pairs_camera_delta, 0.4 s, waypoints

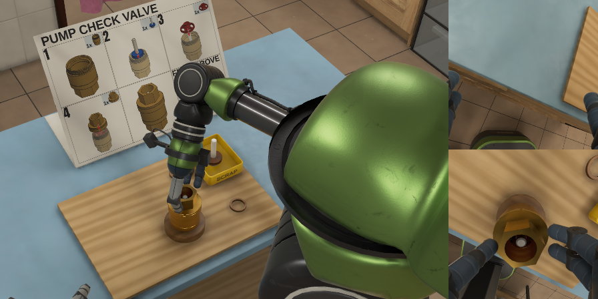R -76 85 1329, -4 69 73, 34 -67 66, 53, tips 0 -36 146, 12 34 146, -12 34 146. L -283 294 1134, -23 16 96, 61 -74 27, 126, tips 0 75 145, 12 -74 147, -12 -74 147. Camera 1128, 4 -70 -71

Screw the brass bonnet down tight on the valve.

R: position x=-1 y=+0 z=-2 rotation rx=+0.4 ry=-22.4 rz=-23.4 grip=-12 thumb thumb_x=+0 thumb_y=+7 thumb_z=+0 index index_x=+0 index_y=-6 index_z=+0 middle middle_x=+0 middle_y=-6 middle_z=+0 | L: position x=+0 y=+0 z=+0 rotation rx=+0.0 ry=+0.0 rz=+0.0
